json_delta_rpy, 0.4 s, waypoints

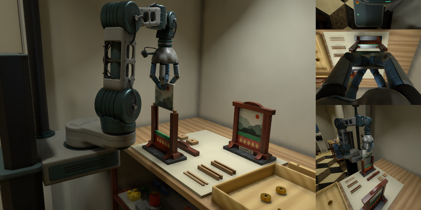R 399 -6 315, 0 0 -100, 71 71 0, 10, tips 0 -14 155, 14 0 156, 0 15 156, -14 0 155. Camera -208 -904 482, 53 82 -22, 84 -54 1

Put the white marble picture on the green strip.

{"arm": {"position": {"x": 0.0, "y": 0.0, "z": -10.0}, "rotation": {"roll": 0.3, "pitch": -0.8, "yaw": 0.0}, "grip": 0.00, "thumb": {"thumb_x": 0.0, "thumb_y": 19.3, "thumb_z": -11.9}, "index": {"index_x": -32.0, "index_y": 0.0, "index_z": -23.2}, "middle": {"middle_x": 1.0, "middle_y": -32.0, "middle_z": -23.0}, "ring": {"ring_x": 30.5, "ring_y": 0.0, "ring_z": -21.2}}}
